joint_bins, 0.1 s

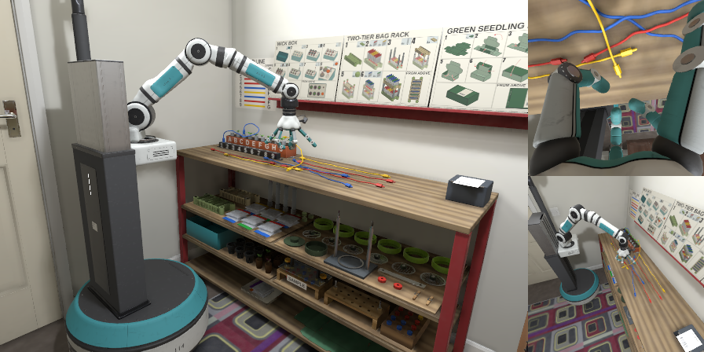R joints 39 39 78 3 62 114, 561 -386 888, 4 1 -100, -90 -43 -4, 40, tips 0 -28 132, 113 -37 129, 17 23 132, -16 23 133, -113 -37 129. Torso joints 562. Base. Camera -622 -1312 1173, 71 65 -27, 68 -74 2

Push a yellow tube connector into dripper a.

125 124 132 122 129 135 63 128 128 128 128 128 128 128 128 128 128 127 128 128 128 128 128 128 128 128
